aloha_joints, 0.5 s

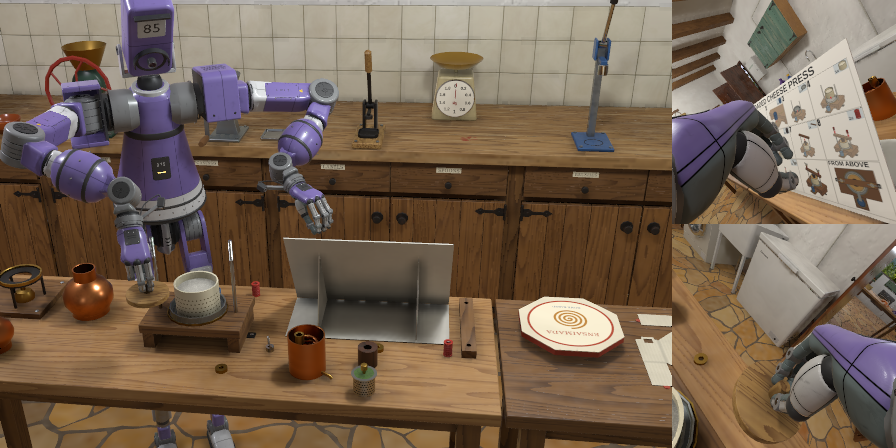R joints 109 35 -113 93 55 -56 80, 576 -128 1036, 3 2 -100, 100 -8 2, 9, tips 15 34 124, 25 58 126, 6 57 125, -10 43 56. L joints 17 88 -44 135 -16 -63 106, 398 359 1011, 46 16 -87, -84 -26 -48, 17, tips 15 -31 124, 21 -63 125, 4 -63 125, -13 -64 122. Torso joints 523. Base. Camera 2238 -241 1959, -85 30 -43, 34 94 -2
[0.289, 1.535, -0.774, 2.351, -0.273, -1.108, 1.857, 0.18, 0.015, -0.031, 0.124, 0.021, -0.063, 0.125, 0.004, -0.063, 0.125, -0.013, -0.064, 0.122, 1.900, 0.608, -1.976, 1.628, 0.965, -0.979, 1.389, 0.09, 0.015, 0.034, 0.124, 0.025, 0.058, 0.126, 0.006, 0.057, 0.125, -0.010, 0.043, 0.056, 0.523, 0.000, 0.000, 0.000]

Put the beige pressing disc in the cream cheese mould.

[0.290, 1.538, -0.773, 2.354, -0.273, -1.108, 1.859, 0.18, 0.015, -0.031, 0.124, 0.021, -0.063, 0.125, 0.004, -0.063, 0.125, -0.013, -0.064, 0.122, 1.903, 0.467, -1.939, 1.832, 0.872, -1.133, 1.612, 0.00, 0.017, 0.051, 0.117, 0.021, 0.046, 0.121, 0.006, 0.050, 0.121, -0.010, 0.042, 0.056, 0.522, 0.000, 0.000, 0.000]
